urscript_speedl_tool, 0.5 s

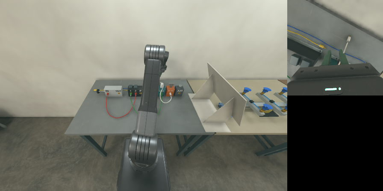R 154 554 841, -9 99 14, 85 0 52, 26. Base. Head 0 45. Camera 708, 0 71 71, 100 0 0

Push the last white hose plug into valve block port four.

speedl(in_tool([0.035, 0.126, 0.107, -0.10, -0.16, 0.84]), a=5)
rq_move(196)
set_base([0.000, 0.000, 0.000])
set_head([0.00, 0.00])
